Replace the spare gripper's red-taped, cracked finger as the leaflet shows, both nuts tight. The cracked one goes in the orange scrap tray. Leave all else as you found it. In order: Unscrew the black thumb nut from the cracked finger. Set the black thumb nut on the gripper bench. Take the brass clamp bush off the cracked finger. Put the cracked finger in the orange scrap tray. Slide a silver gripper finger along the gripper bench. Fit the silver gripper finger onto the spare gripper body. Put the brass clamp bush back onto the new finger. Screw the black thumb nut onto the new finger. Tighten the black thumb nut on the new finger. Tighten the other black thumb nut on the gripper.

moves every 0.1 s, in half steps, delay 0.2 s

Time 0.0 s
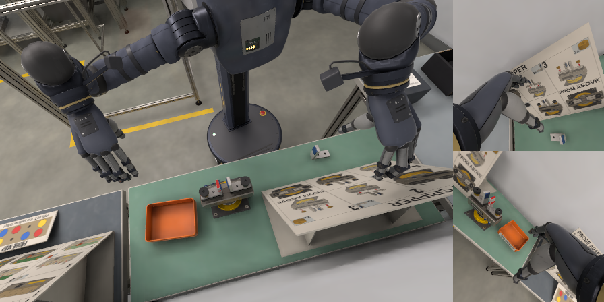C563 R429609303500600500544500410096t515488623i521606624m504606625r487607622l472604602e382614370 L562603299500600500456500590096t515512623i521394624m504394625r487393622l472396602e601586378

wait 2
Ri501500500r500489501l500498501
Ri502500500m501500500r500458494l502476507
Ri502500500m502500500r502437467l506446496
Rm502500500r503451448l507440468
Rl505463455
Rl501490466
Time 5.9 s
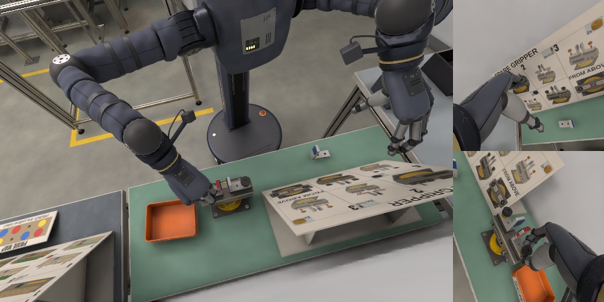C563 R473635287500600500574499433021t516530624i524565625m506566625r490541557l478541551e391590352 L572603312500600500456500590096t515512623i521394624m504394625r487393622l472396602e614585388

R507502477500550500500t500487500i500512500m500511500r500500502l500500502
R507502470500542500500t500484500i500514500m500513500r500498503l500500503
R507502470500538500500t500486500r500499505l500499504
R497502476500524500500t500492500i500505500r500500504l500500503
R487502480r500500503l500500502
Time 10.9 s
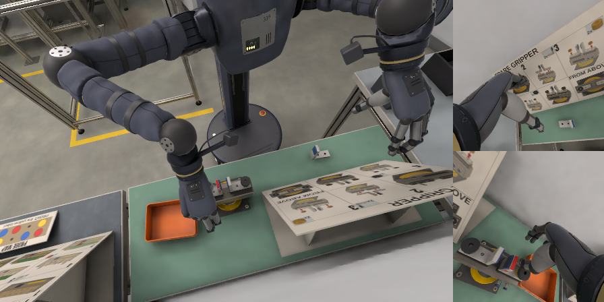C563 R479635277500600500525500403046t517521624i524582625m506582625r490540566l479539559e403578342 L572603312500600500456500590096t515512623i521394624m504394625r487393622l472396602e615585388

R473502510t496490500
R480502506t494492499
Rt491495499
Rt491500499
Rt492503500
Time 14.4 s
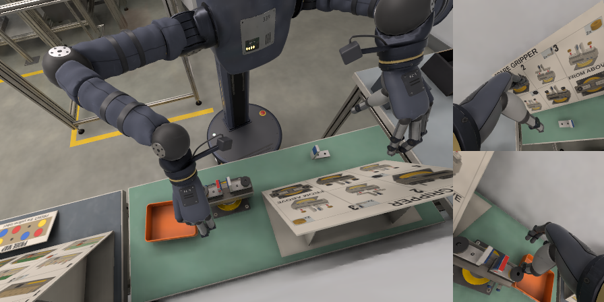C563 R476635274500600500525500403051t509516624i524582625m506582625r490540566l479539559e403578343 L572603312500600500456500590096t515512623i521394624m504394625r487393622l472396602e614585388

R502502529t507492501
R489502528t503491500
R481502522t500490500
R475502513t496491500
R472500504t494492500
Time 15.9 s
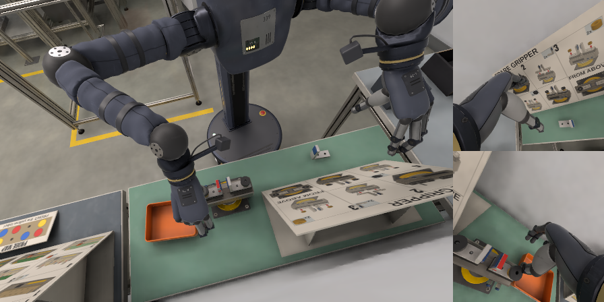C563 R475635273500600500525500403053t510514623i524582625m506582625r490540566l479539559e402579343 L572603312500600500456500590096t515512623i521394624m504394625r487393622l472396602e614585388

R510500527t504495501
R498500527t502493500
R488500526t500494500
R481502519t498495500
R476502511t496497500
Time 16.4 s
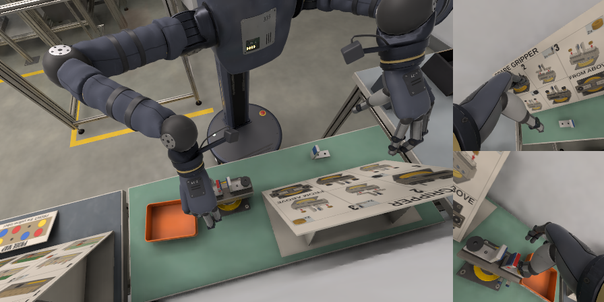C563 R479634279500600500525500403054t520513625i524582625m506582625r490540566l479539559e403578342 L572603312500600500456500590096t515512623i521394624m504394625r487393622l472396602e614585388

R481500503t495500500
R488500500t495502500
Rt496504500
Rt497506500
Rt499506500
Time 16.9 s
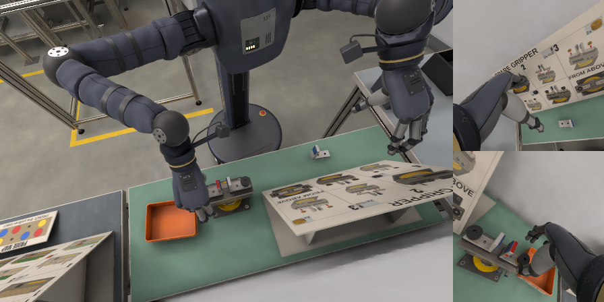C563 R474635281500600500525500403061t515506624i524582625m506582625r490540566l479539559e398581346 L572603312500600500456500590096t515512623i521394624m504394625r487393622l472396602e614585388

Rt500507500
Rt501508500
Rt502508500
Rt502503500i500497500m500497500
R498498508500502500500t502501500i500489500m500489500
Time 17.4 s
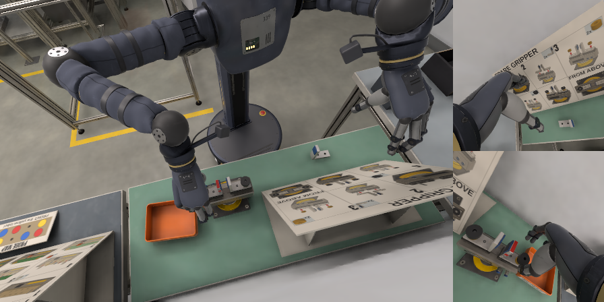C563 R474635281500600500525500403060t512508624i524582625m506582625r490540566l479539559e398581346 L572603312500600500456500590096t515512623i521394624m504394625r487393622l472396602e614585388

R496496519500506500500t502505500i500498500m500499500
R495496529500506500500t502514499i500496499m500497499r500500498l500500498
R495498529500506500500t502517499i499496500m500496499r500500497
R497500521500508500500t500501500i500498500m500498500r500500501l500500501
R498500508500510500500t500503501i500492501m500492501r500500502
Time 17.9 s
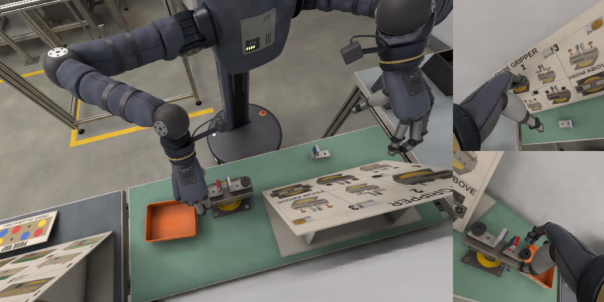C563 R474634285500600500522500402044t515517624i524575625m506577625r490540565l479539558e397583347 L572603312500600500456500590096t515512623i521394624m504394625r487393622l472396602e614585388

Rt499509501i500489501m500490501
R502500499t500511500i500490500m500489500
Rt500505500m500495500
Rt500501499i500496499m500498499
R499498503500492500500t501508498i499494498m500495498r500500499l501500499
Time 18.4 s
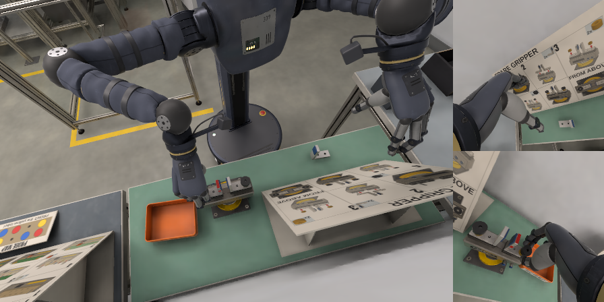C563 R473634287500600500517500401021t515528625i524564626m506566626r490540566l478539560e396583348 L572603312500600500456500590096t515512623i521394624m504394625r487393622l472396602e614585388

R499496503500482500500t501516495i499490497m500492496r500500497l501500497
R499496503500478500500t502519494i498488496m499490496
R499496503500478500500m499490496r500500497l500500497
R499496503500484500500r500500497
Rm500490496r500500497l501500498
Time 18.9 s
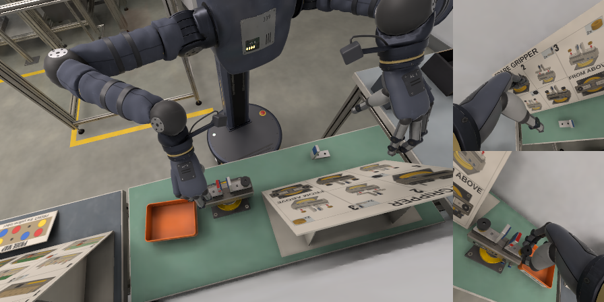C563 R473634287500600500528500404018t515531624i524562625m506565625r490540563l479539557e395584349 L572603312500600500456500590096t515512623i521394624m504394625r487393622l472396602e614585388

Rr500500497l501501498
Rr500500497l500501498
hold
R499488503r500501498l500500498
R496476505
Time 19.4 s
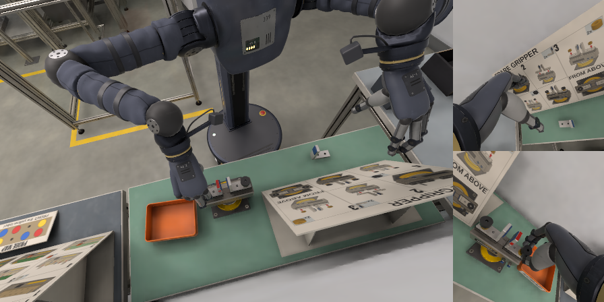C563 R473633287500600500533500406018t515531624i524562625m506565625r490540559l479540553e394585350 L572603312500600500456500590096t515512623i521394624m504394625r487393622l472396602e614585388

R482472516500502500500
R465482531500504500500t501517495r499501499l500501499
R450510544500504500500
R438540551500504500500
R443568548500506500500t501518494r500501499
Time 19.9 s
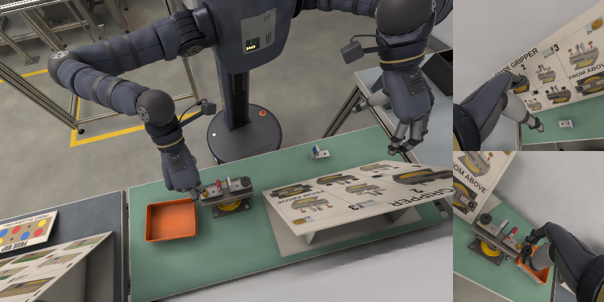C563 R468629292500600500532500405018t515530624i524562625m506564625r490541557l478541552e391589353 L572603312500600500456500590096t515512623i521394624m504394625r487393622l472396602e614585388

R456586540501506502500e478596559
R471596528501506502500e485568555
R480598517501506502500e490546544
R489584509e495528529
R496566505500502500500e496514517
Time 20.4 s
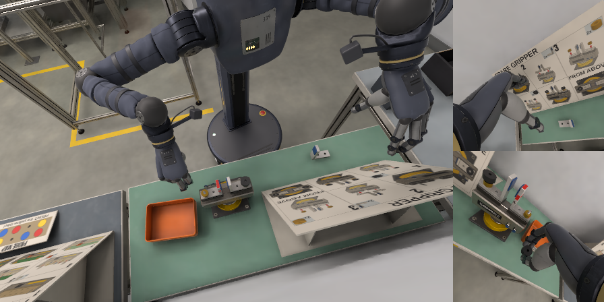C563 R456650302500600500527500404018t515530624i524562625m506564625r490542556l478541551e383615368 L572603312500600500456500590096t515512623i521394624m504394625r487393622l472396602e614585388

R499544503500502500500
R500526500t501515496i499492498m500493498r500501500
R500510500t500506498i500497499m500497499
Rt500499500i500501500m500501500r500499500
Rt500498500i500502500m500502500r500499500
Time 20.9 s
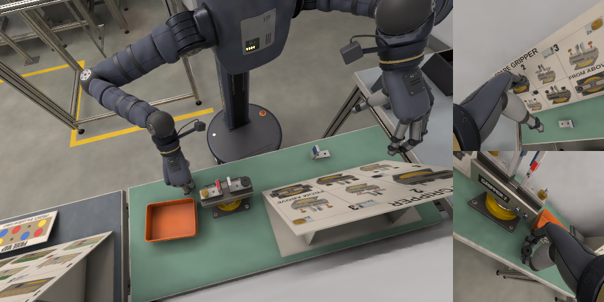C563 R455663303500600500525500403018t515530624i524562625m506565625r490543556l478541551e382619373 L572603312500600500456500590096t515512623i521394624m504394625r487393622l472396602e614586388

Rt500497500i499503500m500503500
Rt500496500i500504500m500504500
Rt500495500i500507500m500505500r500499502l500499503
Rm500503500r500499506
Rl501497504
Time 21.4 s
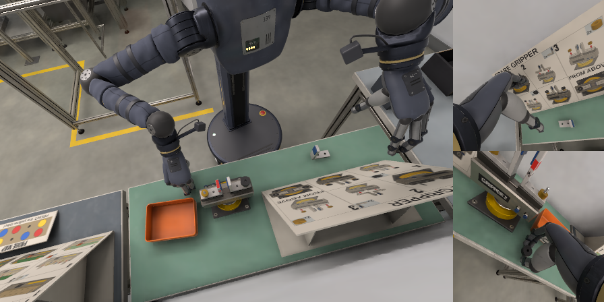C563 R455663303500600500525500403027t515525624i524566625m506569625r490542556l478541551e382619373 L572603312500600500456500590096t515512623i521394624m504394625r487393622l472396602e614586388

Rl501499505
Rr500500502
Rr500500502
Rr500500502l500500502
Rr500500502
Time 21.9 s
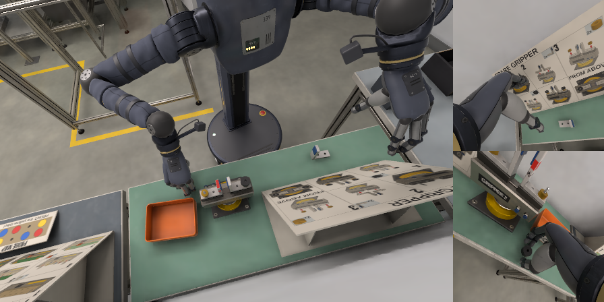C563 R455663303500600500525500403034t515523624i524571626m506571625r490541563l479539558e382619373 L572603312500600500456500590096t515512623i521394624m504394625r487393622l472396602e614586388

Rr500500502
R500496500t500503500i500497500m500497500
R500476500t501503500m500498500
R502450499t500501500m500498500
R507424496t500503499i500497499m500498499
R512404490t500501500i500500499m500499500
R521398482i500501500
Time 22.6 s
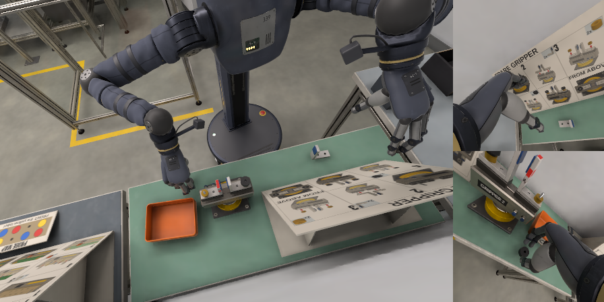C563 R455660303500600500525500403029t515525624i524568626m506569625r490541566l479539560e382619372 L572603312500600500456500590096t515512623i521394624m504394625r487393622l472396602e614586388

R532402472t500499501
R545416459
R556432450
R559468451
R551502458e541430457
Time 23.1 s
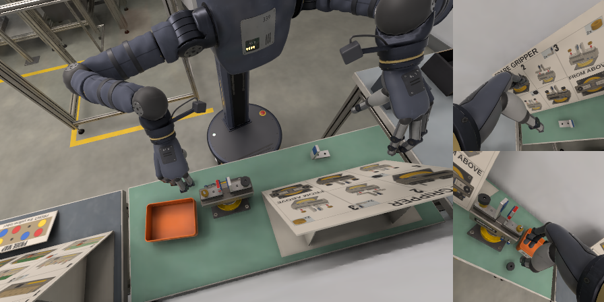C563 R462633296500600500525500403028t515525624i524569625m506568625r490541566l479539560e386601359 L572603312500600500456500590096t515512623i521394624m504394625r487393622l472396602e614586388

R534528471e527470471
R514538484t500504500i500497500m500497500
R502538496t500506500i500490500m500495500
R500534500i500495500m500495500
R501522502t500505500i500495500m500495500
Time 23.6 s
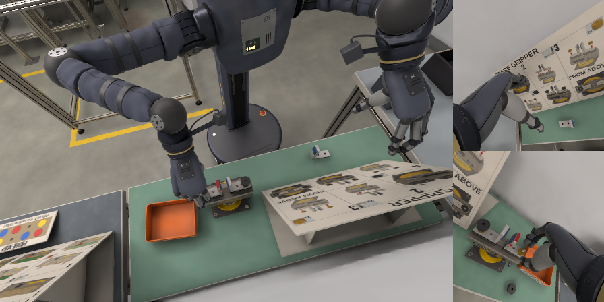C563 R473634287500600501525501403027t515526625i524568625m506567625r490541566l479539560e395584349 L572603312500600500456500590096t515512623i521394624m504394625r487393622l472396602e614585388

Rt500501500i500499500m501500500
Rt500505498i499496499m500498499r500500499l500500499
R498500501t501511496i499494498m500496498r500500497l500500497
Rt501513496i499493498m500494498l501500497
R500496500t501508498i499495499m500495498r500500497
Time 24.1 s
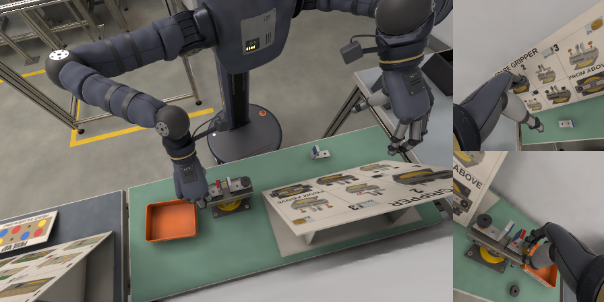C563 R473638287500600500525500403015t515531625i524561626m506562625r490541566l479539560e395585348 L572603312500600500456500590096t515512623i521394624m504394625r487393622l472396602e614586388

R500490500r500500497l501501498
R500482500l501500498
R498476501r500500497l500500498
R500470500l500500498
R500468500i499495498r500501497l500500498
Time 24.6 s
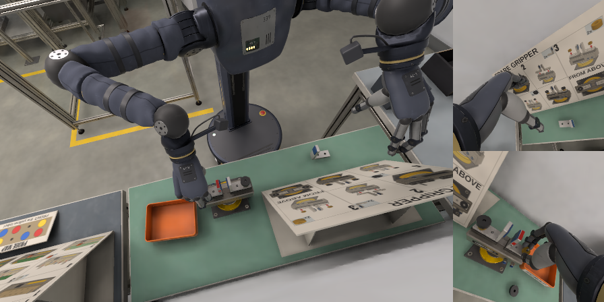C563 R473636287500600500525500403012t515534624i524560625m506562625r490541561l479540555e395585349 L572603312500600500456500590096t515512623i521394624m504394625r487393622l472396602e614586388

R500478500
Rr500501498l500501498
hold
hold
R477498501500514500500r499501499l500501499
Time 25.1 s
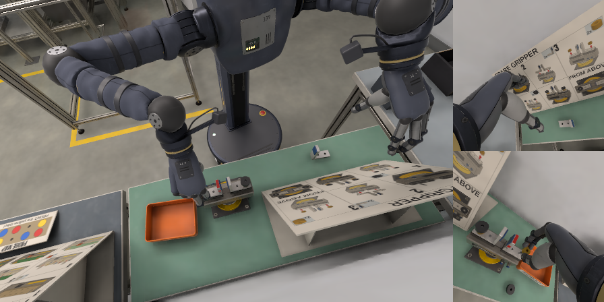C563 R473631287500600500525500403012t515533624i523559625m506562625r491541557l479540552e395583349 L572603312500600500456500590096t515512623i521394624m504394625r487393622l472396602e614586388

R453498501500528500500
R442510506500536500500
R444524512500538500500t501510497m499495498r500501499
R448532514500538500500t501512496i499495498m499494497
R450536515501536502500t501513496i499494498m500493497
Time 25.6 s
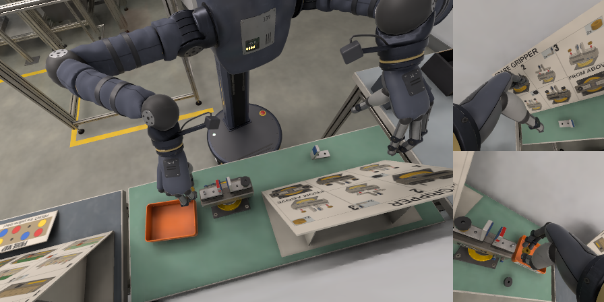C563 R465631287500600500508500400012t515533624i523559625m506562625r490542556l478541551e392587352 L572603312500600500456500590096t515512623i521394624m504394625r487393622l472396602e614586388

R453538516501536502500
R454542517501538502500t501511496m500495498
R457544518500538500500t501509497i499495498
R459544517500536500500t501508498i499496499m500496499
R461546517501536502500
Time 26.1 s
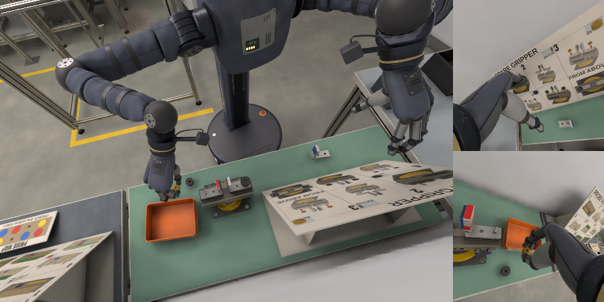C563 R451642292501600500471500404011t515534624i524559625m506561624r490543556l478541551e388597356 L572603312500600500456500590096t515512623i521394624m504394625r487393622l472396602e614586388

R461548517501538502500
R464550518500538500500
R466550517500536500500
R473546513499532503500
R482540509501526502500
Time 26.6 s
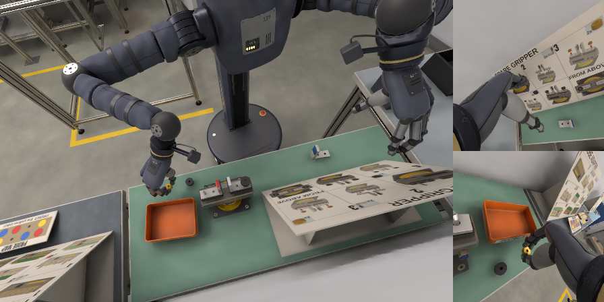C563 R441655296501600500440500420012t515533624i523559625m506562625r490543556l478541551e386602359 L572603312500600500456500590096t515512623i521394624m504394625r487393622l472396602e614586388

R493530504500514500500
R498520501t500506498i500497499m499496498
Rt500502500i500499500m500499500
Rt500499500i500501500m500501500
R501500502t500498500i500502500m501502500
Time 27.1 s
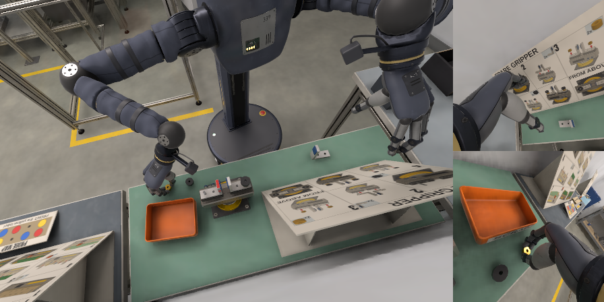C563 R437664298500600500429500430012t515533624i524559625m506561625r490543556l478541551e387601358 L572603312500600500456500590096t515512623i521394624m504394625r487393622l472396602e614586388

Rt500497500i500504500m500503500
Rt500496500i500505500m500504500
Rt500493500i500507500m500504500r500498504l500500503
Rt500493500i500505500m500503500l500499503
Rr500498507l501498506
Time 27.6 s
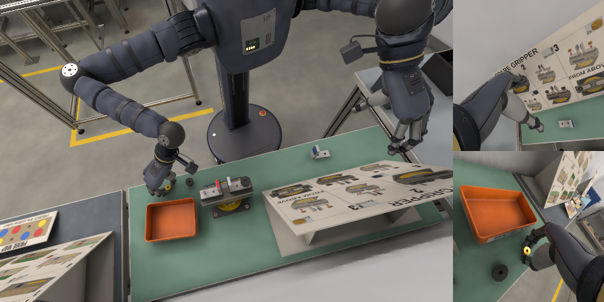C563 R437664298500600500429500430021t515529624i524564625m506566625r490543556l478541551e387600357 L572603312500600500456500590096t515512623i521394624m504394625r487393622l472396602e614586388

Rt500499500l500499503
R500498500t500501500r500500504
R500486500r500500502l500500502
R500472500r500500502
R500460500r500500502
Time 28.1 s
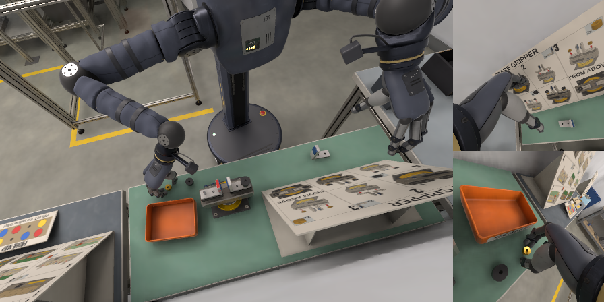C563 R437663298500600500429500430028t515525624i524568625m506568625r490540564l478540556e387601357 L572603312500600500456500590096t515512623i521394624m504394625r487393622l472396602e614586388

R500458500l501500501
R500472500
R500490500l500500501
hold
hold
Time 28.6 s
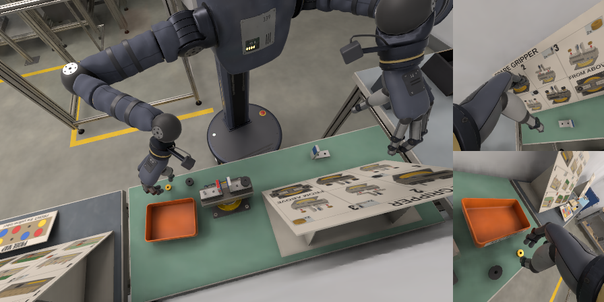C563 R437655298500600500429500430028t515525624i524568625m506568625r490540566l479540559e386602359 L572603312500600500456500590096t515512623i521394624m504394625r487393622l472396602e614586388

Rt500499501i500502501
Rt500491502i499511502m499493496
Rt500478502i496524502m499481478
Rt500470499i494531498m499476460
Rt500473497i494524496m499486459
Rm501495477
Ri497505498m501500490
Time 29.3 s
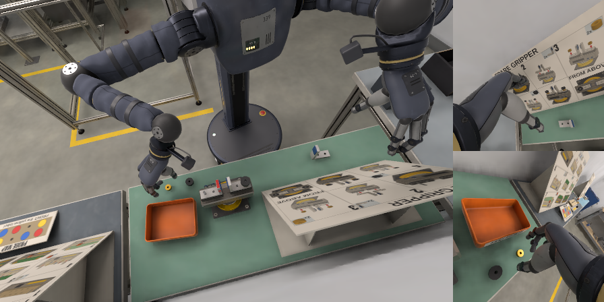C563 R437655298500600500429500430051t515504626i521592628m505548601r490540566l478540559e386602359 L572603312500600500456500590096t515512623i521394624m504394625r487393622l472396602e614586388

Rm501500496
hold
R500498500t500501500i499496501
R506482498500492500500t501509501i500484502m500500499
R513458499500478500500t500515501i500482502
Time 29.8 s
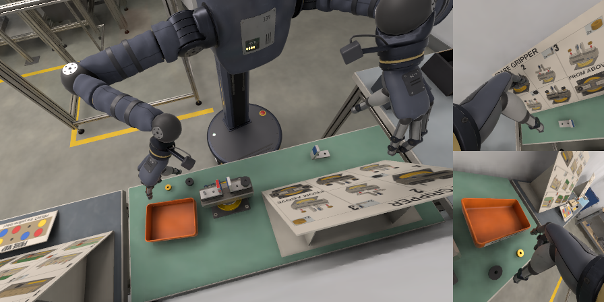C563 R437655298500600500429500430071t515488623i515606623m506543575r490540566l478540559e386602359 L572603312500600500456500590096t515512623i521394624m504394625r487393622l472396602e614586388

R527444497500468500500t500514500i500487500
R539442494500464500500t500512500i500489500
R550448489500462500500t500514500i500489500
R556454488500462500500t500514500i500488500
R561458487500462500500t500512500i500495500e516458476
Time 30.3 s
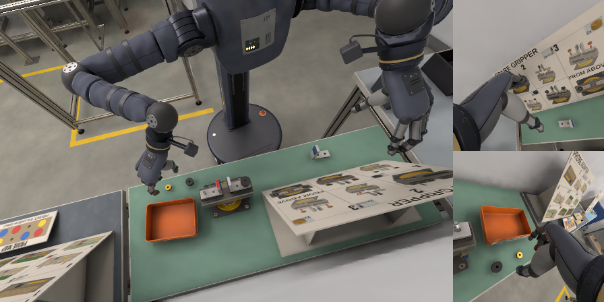C563 R442645297500600500444500417044t515505624i515585625m506543574r490540566l478540559e386602359 L572603312500600500456500590096t515512623i521394624m504394625r487393622l472396602e614586388

R562460489500462500500t500508500i500495500e518460477
R564466488500462500500t500499500i500495500
R565466487499462498500t500498500i500499500
R567470486499464498500t500502500i500497500
R568472488499464498500t501511498i501490498m500500498r500500498l501500499
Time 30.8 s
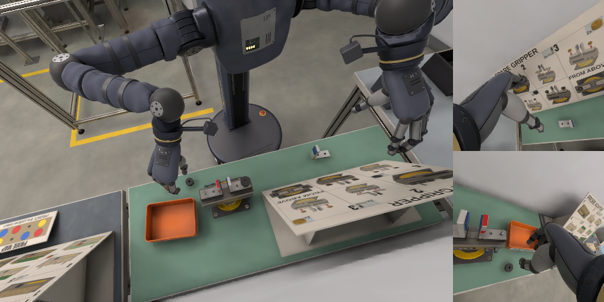C563 R458634294499600500477500403022t515521624i515573626m506543574r490540566l478540559e391590353 L572603312500600500456500590096t515512623i521394624m504394625r487393622l472396602e614585388

R568474488500462500500t500503500i500499500m500500501r500499500l501499500
R568478488500462500500m500500501r500500501
R561486487499466498500r500500501l500500501
R550496489501472497500t500500501i500499500
R530510495501484497500t500505500i500495500
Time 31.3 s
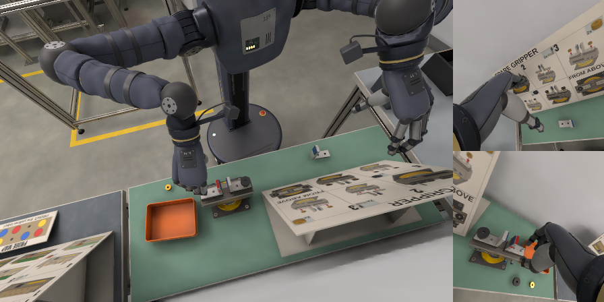C563 R477627290499600500511500401017t515524624i515570625m506543574r490540566l479539559e399578346 L572603312500600500456500590096t515512623i521394624m504394625r487393622l472396602e614585388

R511522498500494500500t500506500
R500520500t500506500i500495500
R498510501t500505500i500495500
Rt500501499i500498499
Rt501509497i501491497m500500498r500500498l500500499
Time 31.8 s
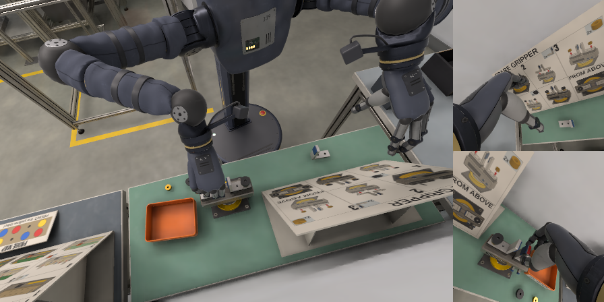C563 R484629289499600500525501403012t515528625i516566626m506543574r490540566l479539560e403575344 L572603312500600500456500590096t515512623i521394624m504394625r487393622l472396602e614585388

Rt501516495i502485495m500500497r500500497l500500497
R500498500499500503500t502520494i503482494m500500497r500500497l501500497
R503496501497500507500m500500497r500500497
R503492501496500509500i503482494m500500497r500500497l501501498
R503490501498500508500m500500497r500500497l500500498
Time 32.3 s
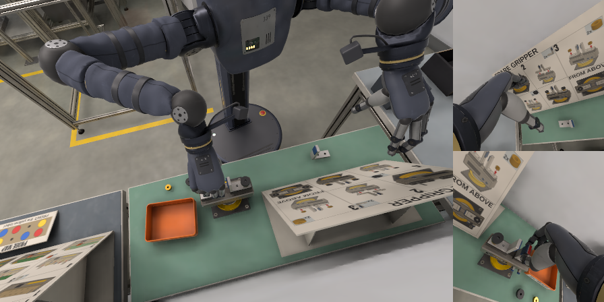C563 R484630289499600500524500403009t515530624i515563625m506544572r490540564l479539558e403575344 L572603312500600500456500590096t515512623i521394624m504394625r487393622l472396602e614585388

R500486500m500500497r500500497l500500498
R500482500m500500497r500500497l500500498
R500478500
R500476500m500500497r500501498l500501498
R501474502
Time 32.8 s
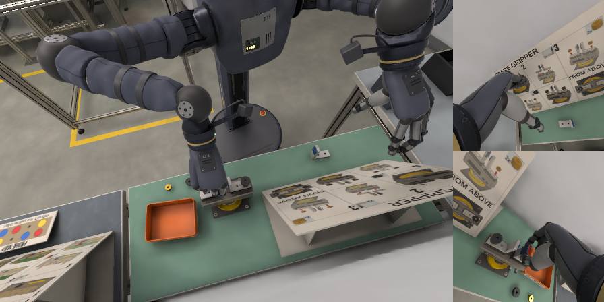C563 R484627289494600499524500403008t515530624i517563625m506544567r490540560l479540554e405572343 L572603312500600500456500590096t515512623i521394624m504394625r487393622l472396602e614585388

R500472500
R500478500m500501498r499501499l500501499
hold
hold
Rr500502499
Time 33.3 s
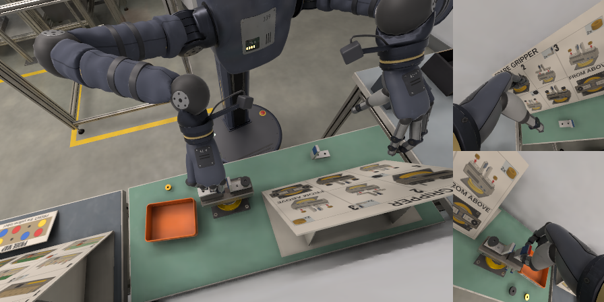C563 R484620289494600499524500403009t515530624i517563625m507544564r490541557l478541552e405570344 L572603312500600500456500590096t515512623i521394624m504394625r487393622l472396602e614585388

R500498500
R485490495e489514505
R461480487498500501500
R436490477
R419510466
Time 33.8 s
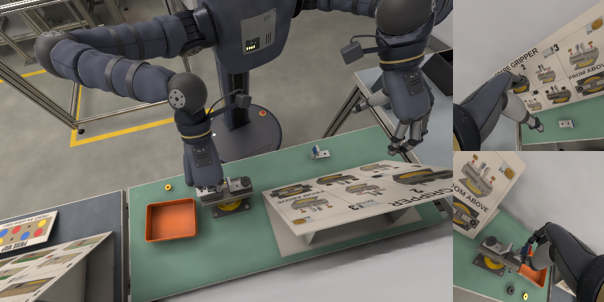C563 R482619288494600498524500403009t515530624i517563625m506545563r490543556l478542551e404571344 L572603312500600500456500590096t515512623i521394624m504394625r487393622l472396602e614585388

R413534460500502500500
R417550458498502501500
R426562462498502501500
R434568466498502501500
R451564475498502501500
